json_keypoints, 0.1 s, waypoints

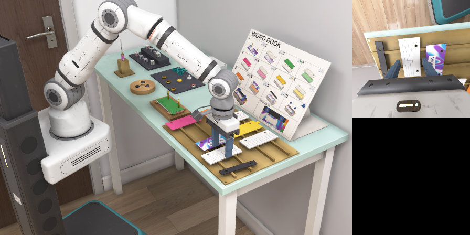R 240 -565 34, 0 0 -100, 30 96 0, 59. Base. Camera -640 -1230 810, 61 60 -51, 68 -73 -4
{"arm": {"points": [239.9, -565.2, 153.6, 228.5, -602.7, 33.5, 251.9, -527.0, 33.8]}, "base": [0.0, 0.0, 0.000]}

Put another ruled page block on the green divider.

{"arm": {"points": [239.9, -565.0, 142.5, 228.8, -602.8, 22.4, 251.7, -526.9, 22.5]}, "base": [0.9, 0.0, 0.001]}
